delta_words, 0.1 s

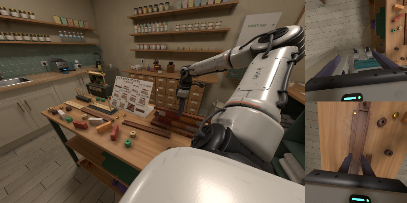R 181 375 542, 0 100 0, -46 0 -89, 37. L -299 32 -33, 0 100 0, 46 0 89, 128. Base. Head -63 29. Camera 524, 0 48 88, 100 0 0

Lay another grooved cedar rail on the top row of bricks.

R down 2 tipaway 1 open 10 L right 0 B500500500
